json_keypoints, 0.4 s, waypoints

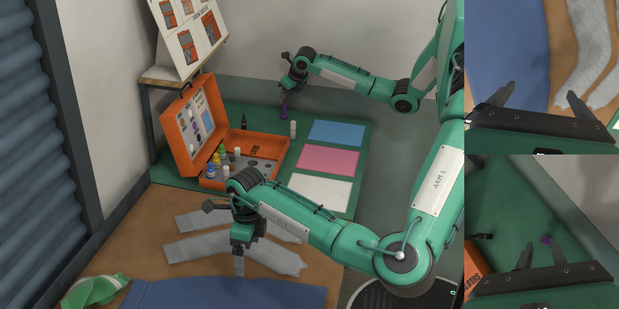R 635 -442 95, 37 -21 -91, -49 -87 1, 36. L 522 419 115, 0 0 -100, 0 -100 0, 110. Base. Camera 251 1264 999, 28 -78 -55, -95 -32 -3
{"right": {"points": [590.3, -416.2, 203.8, 648.1, -417.2, 94.9, 621.0, -466.0, 95.3]}, "left": {"points": [522.2, 418.7, 235.2, 522.0, 353.6, 115.3, 522.0, 483.6, 115.1]}, "base": [0.0, 0.0, 0.000]}

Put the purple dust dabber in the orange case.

{"right": {"points": [595.2, -429.4, 176.8, 652.8, -431.6, 67.9, 625.1, -480.1, 68.6]}, "left": {"points": [522.4, 419.0, 235.0, 522.2, 353.7, 115.1, 522.1, 483.7, 114.9]}, "base": [0.1, 0.2, 0.000]}
